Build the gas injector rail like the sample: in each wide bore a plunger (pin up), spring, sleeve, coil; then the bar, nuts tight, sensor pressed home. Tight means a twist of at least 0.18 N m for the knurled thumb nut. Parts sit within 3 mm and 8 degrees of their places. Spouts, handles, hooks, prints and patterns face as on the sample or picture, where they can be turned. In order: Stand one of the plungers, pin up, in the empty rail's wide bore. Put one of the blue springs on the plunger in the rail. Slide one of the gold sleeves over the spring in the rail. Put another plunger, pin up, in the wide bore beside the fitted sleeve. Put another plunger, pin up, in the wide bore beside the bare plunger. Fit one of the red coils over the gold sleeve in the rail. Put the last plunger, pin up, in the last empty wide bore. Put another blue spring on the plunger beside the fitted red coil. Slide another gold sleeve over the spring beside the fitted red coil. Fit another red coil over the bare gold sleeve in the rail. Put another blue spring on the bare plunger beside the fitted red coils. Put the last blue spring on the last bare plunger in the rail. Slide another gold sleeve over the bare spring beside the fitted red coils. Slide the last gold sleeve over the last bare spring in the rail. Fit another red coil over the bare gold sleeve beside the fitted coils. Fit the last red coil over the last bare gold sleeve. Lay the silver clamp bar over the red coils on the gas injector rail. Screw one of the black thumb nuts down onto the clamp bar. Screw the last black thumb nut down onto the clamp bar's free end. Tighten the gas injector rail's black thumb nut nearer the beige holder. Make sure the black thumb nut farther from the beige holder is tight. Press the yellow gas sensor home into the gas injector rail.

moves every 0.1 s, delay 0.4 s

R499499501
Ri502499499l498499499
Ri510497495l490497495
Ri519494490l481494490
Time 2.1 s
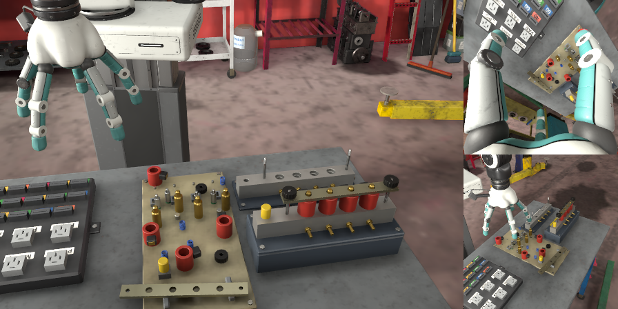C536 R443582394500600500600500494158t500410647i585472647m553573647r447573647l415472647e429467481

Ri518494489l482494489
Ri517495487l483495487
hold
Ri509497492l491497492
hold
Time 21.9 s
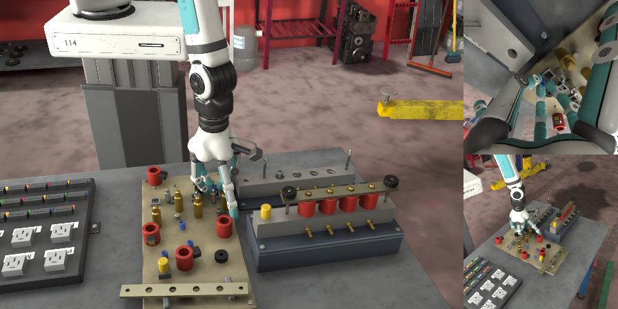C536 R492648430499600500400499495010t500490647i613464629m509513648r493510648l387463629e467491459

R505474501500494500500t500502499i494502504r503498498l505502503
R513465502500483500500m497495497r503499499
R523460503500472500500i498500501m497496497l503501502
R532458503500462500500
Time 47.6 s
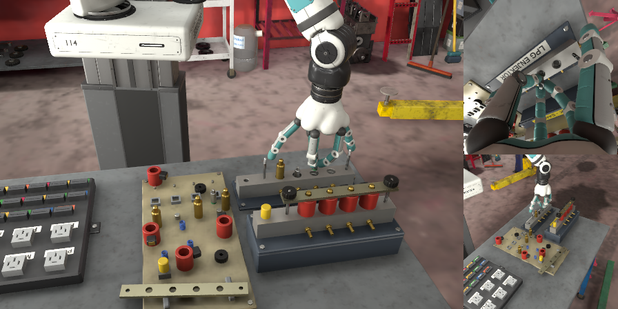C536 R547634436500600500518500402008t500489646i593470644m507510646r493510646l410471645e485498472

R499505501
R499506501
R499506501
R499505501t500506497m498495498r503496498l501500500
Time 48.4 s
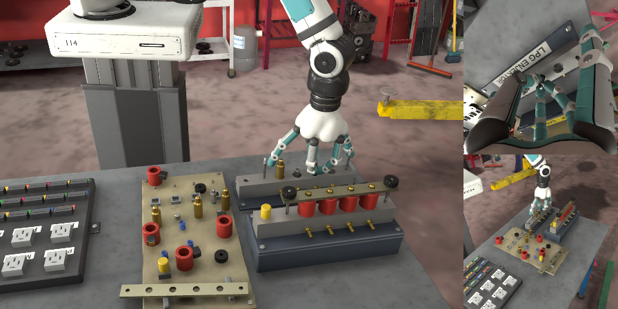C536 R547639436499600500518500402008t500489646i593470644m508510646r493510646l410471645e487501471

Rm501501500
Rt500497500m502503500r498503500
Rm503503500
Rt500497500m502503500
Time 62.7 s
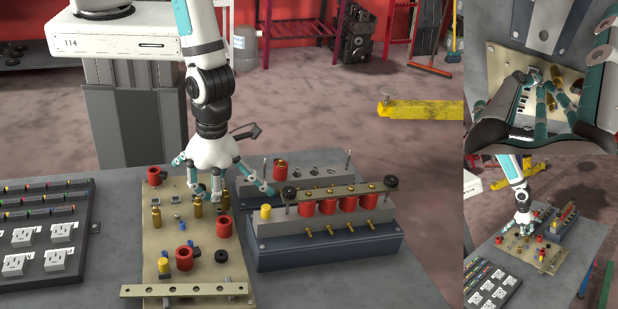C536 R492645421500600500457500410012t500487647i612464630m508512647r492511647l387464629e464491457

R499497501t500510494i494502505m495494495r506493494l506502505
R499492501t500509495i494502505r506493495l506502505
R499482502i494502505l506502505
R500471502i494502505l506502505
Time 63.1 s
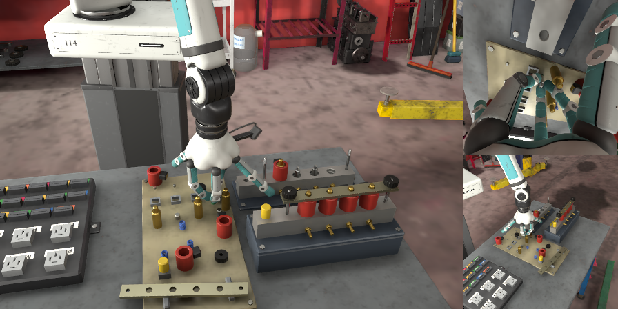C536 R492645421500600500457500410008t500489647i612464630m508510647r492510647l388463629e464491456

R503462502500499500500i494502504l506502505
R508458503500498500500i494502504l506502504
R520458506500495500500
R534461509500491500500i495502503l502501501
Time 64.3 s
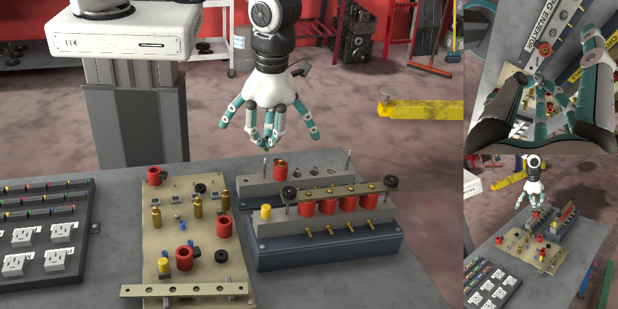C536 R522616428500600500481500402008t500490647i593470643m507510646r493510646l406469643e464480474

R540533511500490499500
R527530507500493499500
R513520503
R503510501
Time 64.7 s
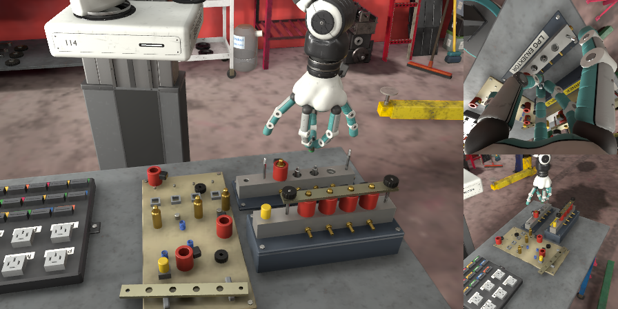C536 R546622435499600500502500400008t500490646i590471645m507510646r493510647l409470644e478490474

R499503501
hold
hold
hold
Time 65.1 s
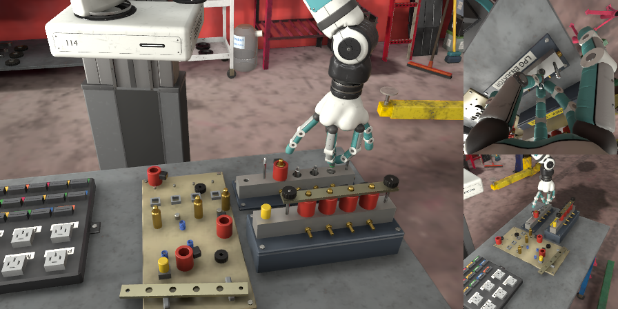C536 R556633437499600500511500401008t500490646i589471645m507510646r493510647l411471645e489502473

R499502501
R499504501
R499505501
R499504500
R499505501
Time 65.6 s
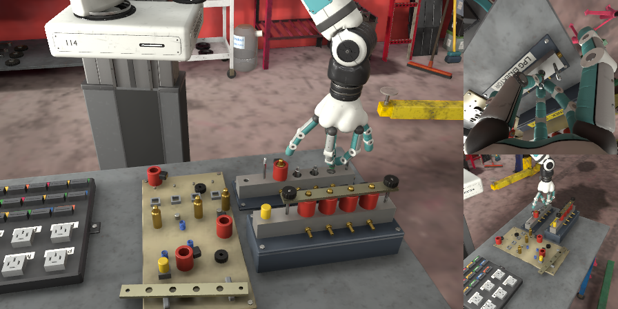C536 R556634438500600500510500401008t500490646i589471645m507510646r493510647l411471645e489502473

R499506501
R499506501
R499505500t500506497m495496498r504495497
R499504500t500502499m498499499r502498499
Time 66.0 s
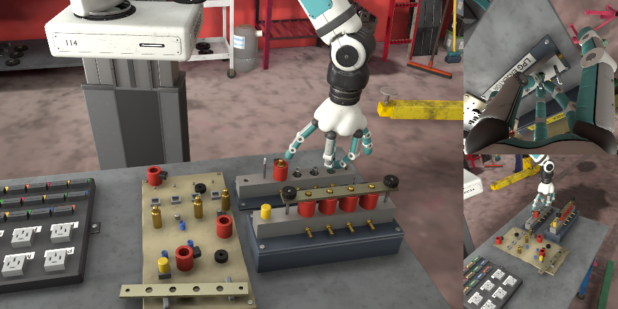C536 R556636438500600500510500401008t500490646i589471645m507510646r493510647l411471645e490504473

R499502501t500499500m500500499r500501500
R499501501m501500500
Rm501501500r500501500
Rt500499500r499501500
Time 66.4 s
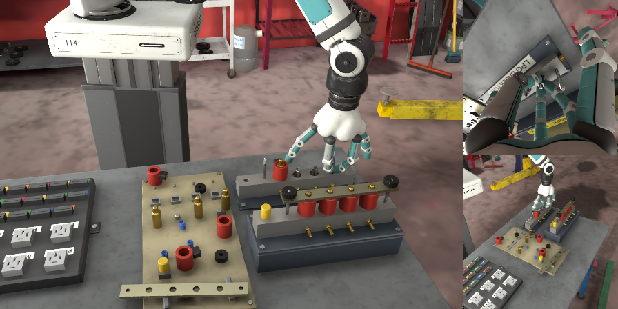C536 R556639437500600500510500401008t500490647i589471645m507511646r493510647l411471645e491505472

R499499501500499500500t500497500m502503500r498503500
Rt500496500r497504500
hold
Rm500500499r499501500
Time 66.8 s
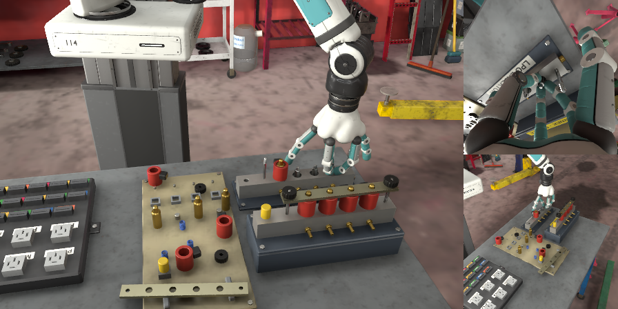C536 R556640438500600500510500401011t500488647i589471645m509512646r492511647l411471645e491506472

R499496501i502500499m499499500l498500499
R499492501i503499499m499499500l497499499
R499483500i512496494l487496493
R497474500i513496492l487496492
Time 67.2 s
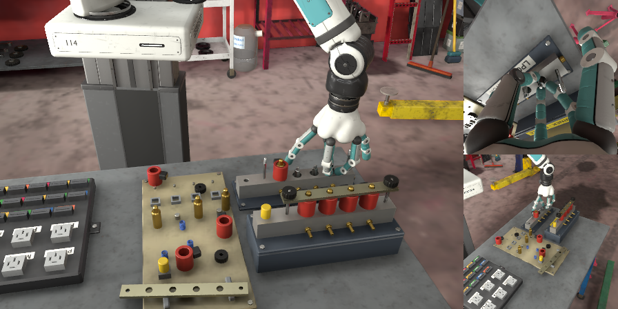C536 R556640438500600500511500401018t500484647i589471645m510514646r490515647l411471645e491506472

R491466497500501500500t500499500i513496491r500499500l489497493
R482464494500502500500i511496492m500501501l492497494
R469469488500503500500i509497492l492497493
R457478483500503500500i506498495l494498495
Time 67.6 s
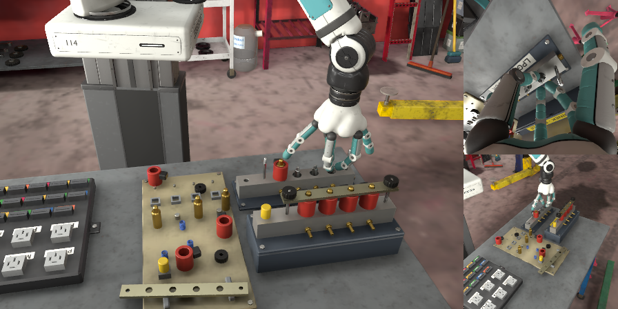C536 R556635437500600500511500401017t500484647i597469641m509513646r490514647l402468641e490504472

R450487478500504500500
R448494477500505500500l496499496
R447498477500505500500l497499497
R446499478500504501500l497499497
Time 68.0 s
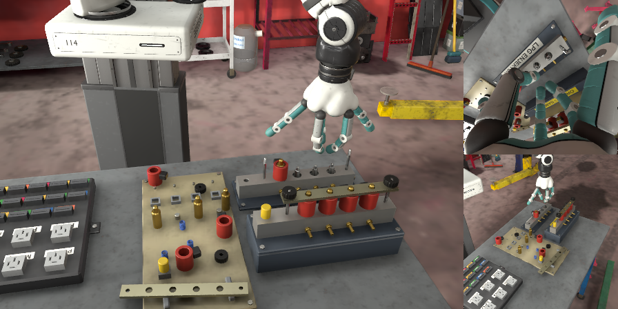C536 R546622433500600500508500400018t500483647i610464632m510514647r490514647l392465634e482493474

R446499478499504501500
R447500478499505500500l496499496
R447500478500505500500
R447501478500504501500
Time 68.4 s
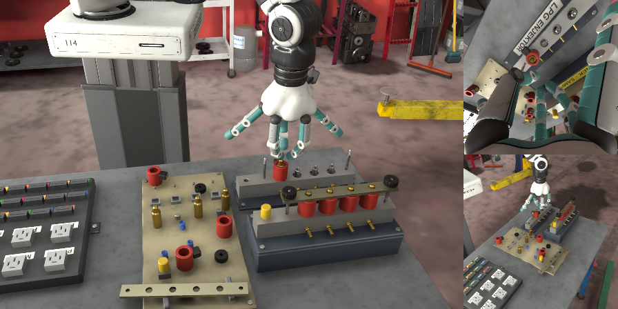C536 R525620423501600500501500400018t500483647i613463629m510514647r490514647l390464632e470486470

R447508478499504501500
R448516479499505501500
R454526481500504500500
R463533485500503500500
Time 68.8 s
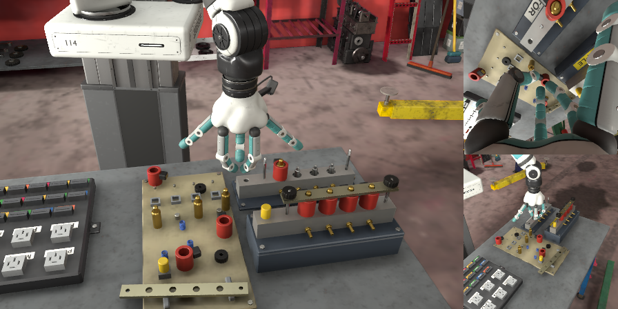C536 R502620413501600500495500400018t500483647i613463630m510514647r490514647l389464631e459482466

R476534491
R488529496499501501500
R496518500
R498508501
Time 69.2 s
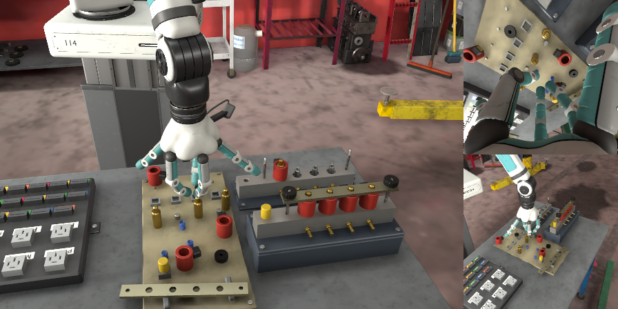C536 R482629404501600500489501401018t500483647i612464630m510514647r490514647l389464631e452483458

R499502501
hold
hold
hold
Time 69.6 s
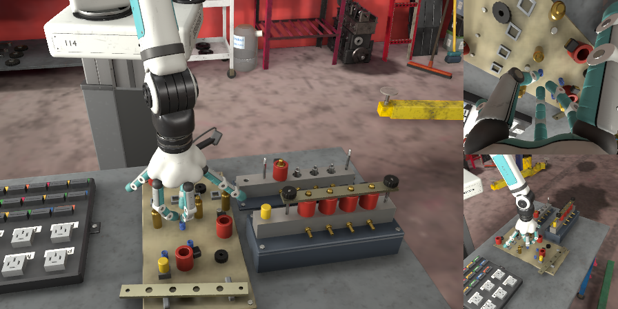C536 R477640401500600500487500401018t500483647i612464630m510514647r490514647l389464631e453490450

R499505501
R499510501
R499512501
R500510501
R499508501
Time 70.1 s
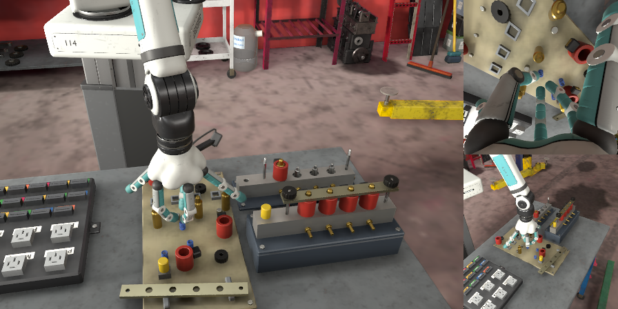C536 R477640401500600500487500401018t500483647i612464630m510514647r490514647l389464631e453491450

R499506501t500502500m499497500r501499500l498499498
R499505501t500506500m497495500r503496500
R499503501m497495500
R499501501t500506499m496495499r504496499
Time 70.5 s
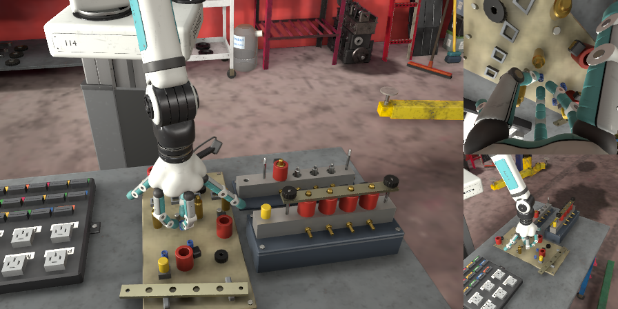C536 R477645402500600500487500401018t500483647i612464630m510514647r490514647l389464631e454494447

Rt500501499r504495499
Rt500504498m497497498r502497498l499500499
Rt500506497i497501503m497496497r503497497l502501502
Ri495502505l504501503
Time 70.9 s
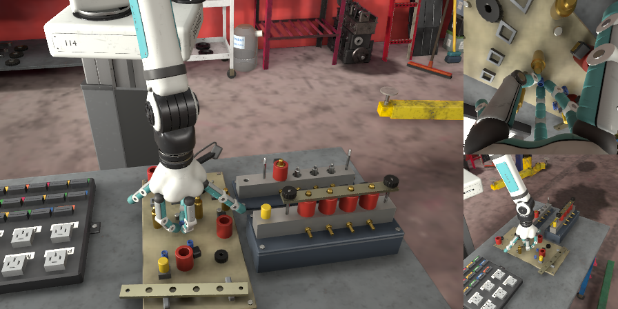C536 R477648401500600500487500401011t500487647i612464630m508510648r492511647l389464631e455496446

R500497501i494502505l504501504
R500493501t500505497l504501503
R499483501i496501503r502496498l505502504
R499474502i495501503l505502504
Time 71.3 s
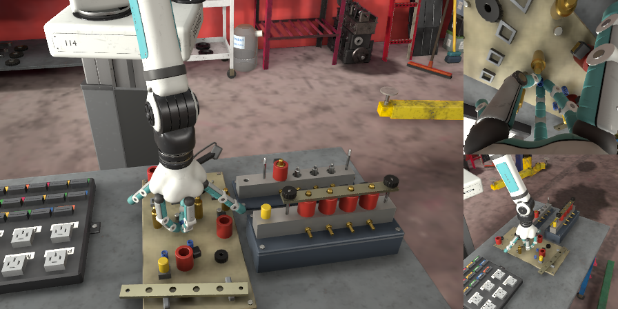C536 R477648401500600500487500401008t500488647i612464630m507509647r492510647l390464631e455496446

R501464502
R505460504i495502503l503501502
R516460509501498500500i496502503
R528463516501496500500
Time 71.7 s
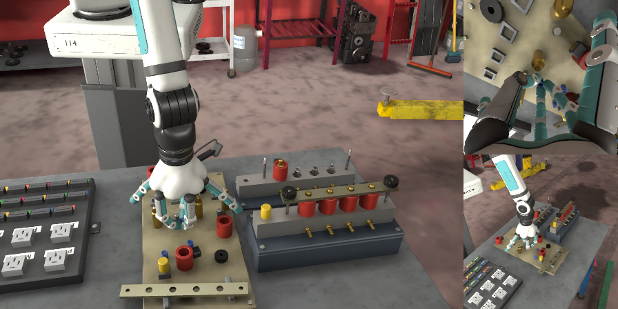C536 R477645402500600500487500401008t500489647i606466635m507509647r492510647l395466636e454494448

R539472522500494500500l502500501
R546482526500493500500
R549492527500492500500
R550497527500492499500l502501501
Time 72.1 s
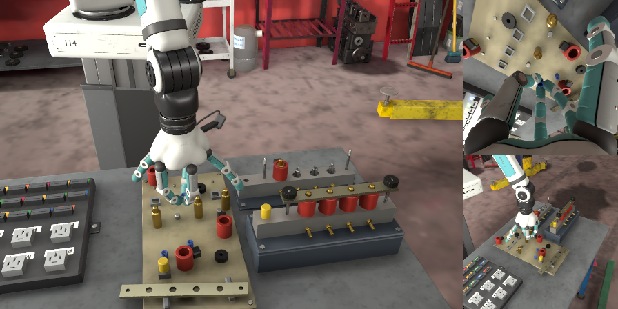C536 R479631403500600500487500401008t500489647i600467639m507509647r492510647l399467639e451484457

R550499527501493499500
R549499528501493499500
R549499528500493499500
R549500527500493499500
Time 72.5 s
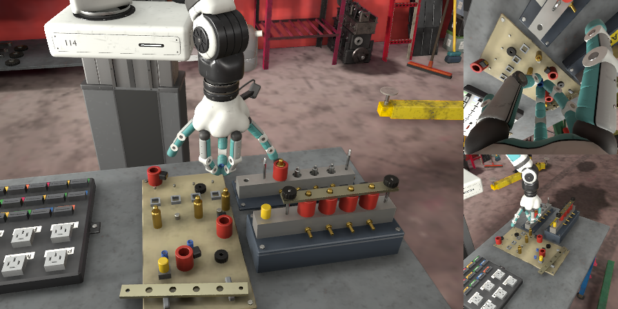C536 R499621414500600500498500400008t500489647i598468641m507509647r492510647l401467640e457481466

R543506524500493500500
R534512519500495500500
R521519512500497499500
R509522506
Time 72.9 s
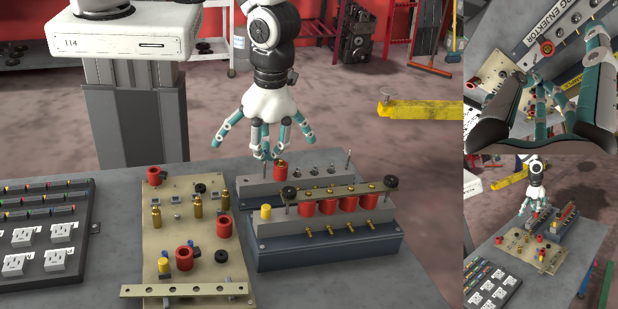C536 R521621425500600500509500400008t500489647i598469641m507509647r492510647l403468641e467484471

R502518502500499499500
R500510501
hold
R499500501
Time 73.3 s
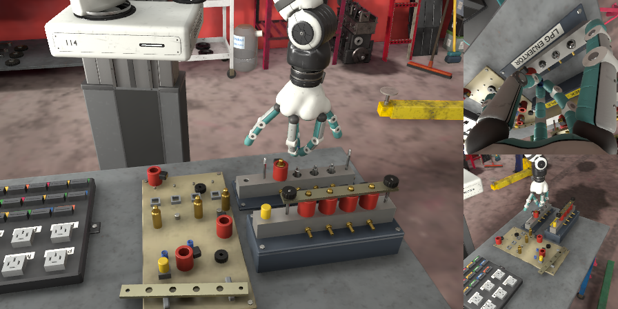C536 R536626433500600500517500401008t500489647i598469641m507509647r492510647l403468641e477490473

hold
hold
R499501501
R499503501
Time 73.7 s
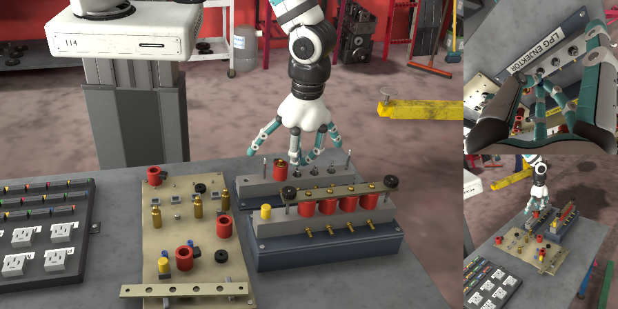C536 R537632434500600500517500402008t500489647i598469641m507509647r492510647l403468641e479493471

R500504501
R500504501t500503498m497497498r502497498
R499505501t500501499m499499499r501499499
R499506501t500499500m501500500r500501500
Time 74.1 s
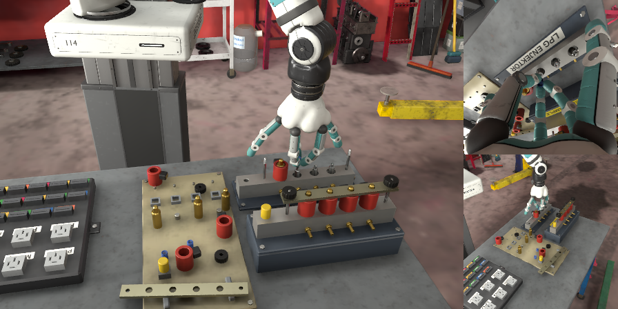C536 R537632434500600500517500402008t500489647i598469641m507509647r492510647l403468641e480493471

Rm501501500
R499501501r499501500
Rt500499500m501501500r499501500
Rt500497500m502503500r498503500
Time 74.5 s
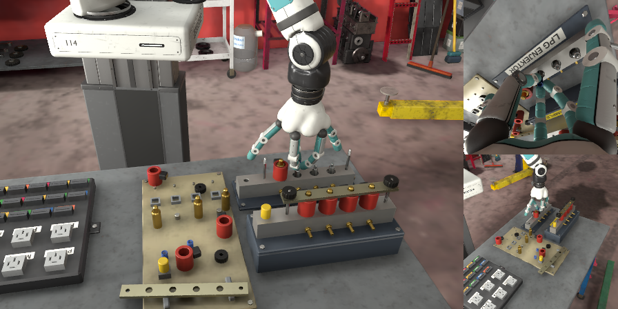C536 R537635434500600500517500402009t500488647i598469641m507510647r492511647l403468641e481494471

Rt500496500m502503500r498503500
Ri507498495m502503500r499502500l492498495
R499498500i511496492l489496492
R499495500i511496491l489496491
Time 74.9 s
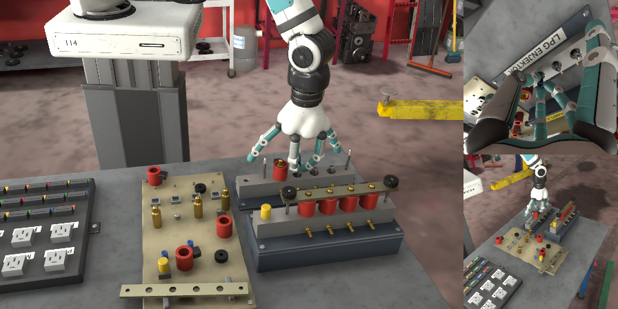C536 R537636434501600500517500402012t500486647i598469641m508511647r491512647l403468641e481495470

R499491501t500499500i508497493l492497493
R498480501t500497500i505498496m501502499r499502500l494498495
R496471500i503499497
R487469496
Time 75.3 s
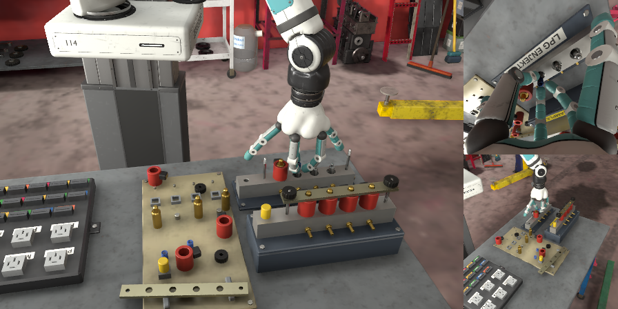C536 R537635434500600500517500402019t500483647i606466635m510514647r490514647l395466636e481495470

R475473491500501500500i501500499
R460483485
R449492480
R443498478500501501500
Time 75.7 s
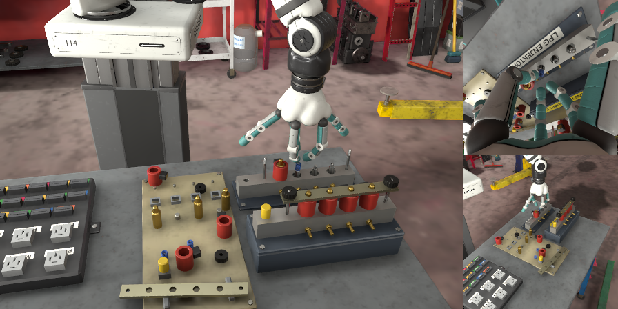C536 R536627434501600500517500402022t500480647i612464630m511515646r489516647l388463629e478490472

R442499477500502501500
R442500477
R442499477500501500500
R441500478500502500500
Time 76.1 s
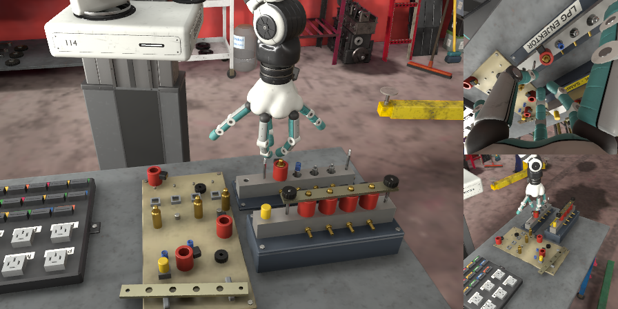C536 R518621426501600500516500401023t500480647i613463629m511516646r489516647l387463629e467483472

R442502478
R443511478500501501500
R446521479500501501500
R457528483
